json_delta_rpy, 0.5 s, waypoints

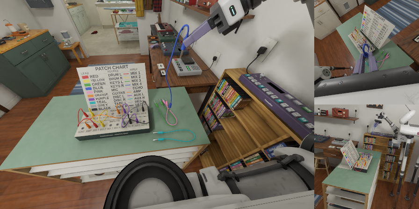R 583 -145 1249, 30 64 -71, 90 -43 -1, 13. Base. Camera 248 -10 1356, 66 -8 -75, -12 -99 0

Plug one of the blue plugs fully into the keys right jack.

{"arm": {"position": {"x": 0.0, "y": 0.0, "z": 0.1}, "grip": 0.00}, "base": {"forward": -26.3, "left": 25.2, "turn_left": 0.1}}
